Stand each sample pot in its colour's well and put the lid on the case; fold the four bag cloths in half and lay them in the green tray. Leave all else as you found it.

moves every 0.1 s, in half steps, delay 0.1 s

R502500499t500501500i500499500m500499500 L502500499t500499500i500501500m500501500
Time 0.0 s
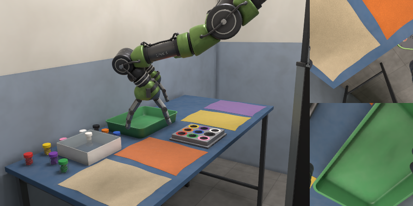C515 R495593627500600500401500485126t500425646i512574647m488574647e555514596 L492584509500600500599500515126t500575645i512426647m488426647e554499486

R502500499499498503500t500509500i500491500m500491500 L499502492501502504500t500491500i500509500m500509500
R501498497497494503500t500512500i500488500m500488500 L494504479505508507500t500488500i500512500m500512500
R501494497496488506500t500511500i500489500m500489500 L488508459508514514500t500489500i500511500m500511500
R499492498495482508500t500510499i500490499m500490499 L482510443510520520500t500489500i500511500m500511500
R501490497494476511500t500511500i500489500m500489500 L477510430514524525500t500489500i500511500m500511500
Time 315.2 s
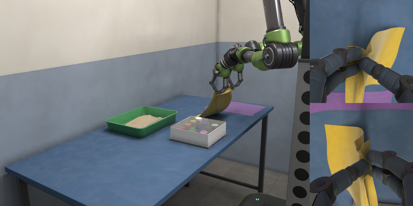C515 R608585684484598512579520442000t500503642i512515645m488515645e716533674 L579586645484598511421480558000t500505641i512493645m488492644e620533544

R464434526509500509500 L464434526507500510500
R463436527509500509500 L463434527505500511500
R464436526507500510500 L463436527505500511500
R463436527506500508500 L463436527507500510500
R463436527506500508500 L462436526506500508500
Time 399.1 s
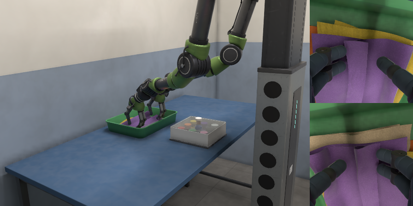C515 R497625667483598513577521439039t500471646i512528647m488528647e593538624 L470625626483598513417479552040t500529645i512472647m488472647e538538546

R518502487 L519502486
R515500487 L518502487
R515502489 L515502489
R510502493 L511502492
R506502495 L508502494
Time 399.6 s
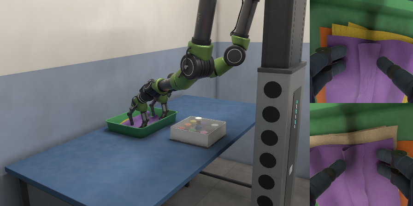C515 R500626665483598513577521439039t500471646i512528647m488528647e597539622 L473625624483598513417479552040t500529645i512472647m488472647e540539542

hold
hold
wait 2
R499496498496502498500 L501496502499498498500
R498492497494504495500 L501492504496498495500
R495488496492506493500 L501486504494496492500
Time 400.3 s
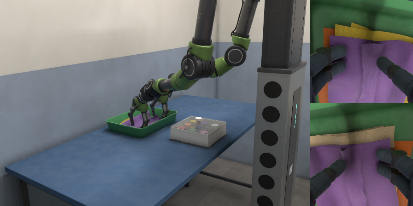C515 R501626664484598512577520439039t500471646i512528647m488528647e598539622 L474625623484598512417480552040t500529645i512472647m488472647e541539541

R495486496494506492500 L501486504493496490500
R494486495493504490500 L501488504492496489500
R494488495491504492500 L500490507492498489500
R495492496491504492500 L499492508492498489500
R493494498492502489500 L500494510493500490500
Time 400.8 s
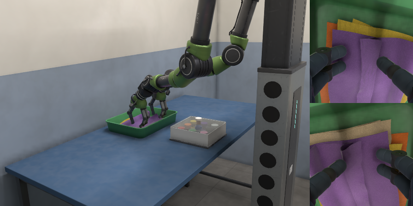C515 R500623663490599507575512435039t500471646i512528647m488528647e595538623 L474622624490599507414488550040t500529645i512472647m488472647e539539544

R492496496492500489500 L499498508493500490500
R490496497492500489500 L498498511493500490500
R490498497493500490500 L497498510492500489500
R490498497493500490500 L498498511492500489500
R492500496492500489500 L498500511492500489500
